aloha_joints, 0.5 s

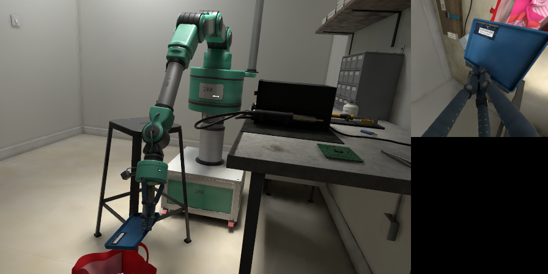R joints 2 82 11 53 -91 -10 -45, 1062 9 453, 56 15 -82, -53 -69 -49, 4. Torso joints 62. Camera 1762 312 938, -95 -19 -24, -22 97 8
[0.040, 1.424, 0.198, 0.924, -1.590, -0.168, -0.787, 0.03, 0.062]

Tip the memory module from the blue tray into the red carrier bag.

[0.039, 1.421, 0.207, 0.918, -1.593, -0.166, -0.785, 0.00, 0.055]
